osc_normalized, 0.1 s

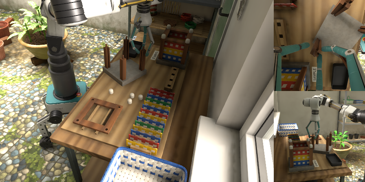R 475 -356 929, 2 -2 -100, -51 86 -3, 30, tips 0 -37 200, 11 7 200, -12 7 200. Base. Camera 247 -1252 1481, 17 73 -67, 98 -19 5

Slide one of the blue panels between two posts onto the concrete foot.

[-0.008, 0.004, 0.013, 0.000, 0.000, 0.000, 0.68, 0.000, 0.000, 0.000, 0.000, 0.000, 0.000, 0.000, 0.000, 0.000, 0.000, 0.000, 0.000]
